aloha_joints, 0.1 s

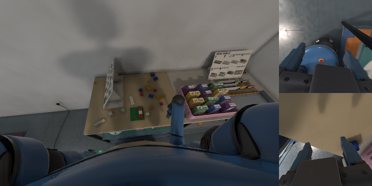R joints 16 -8 119 -3 -113 -53, 350 -305 920, -6 -3 -100, 59 -81 -1, 70. L joints 80 0 47 0 -47 0, 121 452 601, 0 0 -100, 98 -18 0, 94. Torso joints 768. Base. Camera 100 -8 1681, 54 -6 -84, -11 -99 0
[1.401, -0.005, 0.816, 0.000, -0.813, -0.007, 1.00, 0.281, -0.148, 2.070, -0.052, -1.966, -0.928, 0.75, 0.768, 0.000, 0.000, 0.000]

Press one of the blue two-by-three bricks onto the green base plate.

[1.401, -0.005, 0.816, -0.001, -0.812, -0.006, 1.00, 0.408, -0.107, 2.016, -0.127, -1.953, -1.185, 0.75, 0.768, 0.000, 0.000, 0.000]
